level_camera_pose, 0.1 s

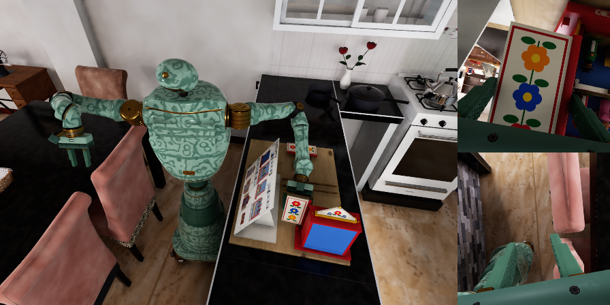R -594 706 706, -2 94 -33, -100 0 6, 46. L 288 923 631, -25 42 -87, 96 0 -28, 98. Base. Camera 1071, 0 68 74, 100 1 0
R352676426498594467400500506046 L572731408475542413596500472098 B500500500

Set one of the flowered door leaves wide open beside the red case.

L572732408475543413596500472086
